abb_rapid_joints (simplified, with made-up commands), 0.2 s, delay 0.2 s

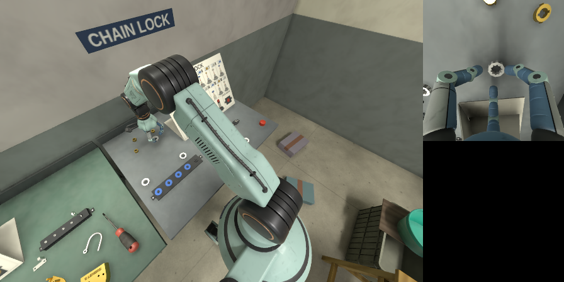R joints -3 45 77 -1 51 41, 586 34 38, 0 -1 -100, 80 -60 0, 46, tips 0 -31 146, 27 16 146, -27 15 147. Torso joints 282. Base. Camera 23 159 672, 41 -41 -82, -71 -71 0
MoveAbsJ [-3.4,44.7,76.7,-1.0,51.4,40.9], v10, fine, tool0;
g_MoveTo 45.6;
Set_thumb [0.0,-30.7,146.4];
Set_index [26.7,15.8,146.4];
Set_middle [-26.5,15.3,146.8];
Set_torso [281.5];
Set_base [0.0,0.0,0.0];

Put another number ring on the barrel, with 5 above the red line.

MoveAbsJ [-3.5,47.4,74.8,-1.0,50.6,41.1], v80, fine, tool0;
Set_thumb [0.0,-30.8,146.3];
Set_index [26.7,15.9,146.3];
Set_middle [-26.4,15.5,146.7];
Set_base [0.1,0.0,0.0];
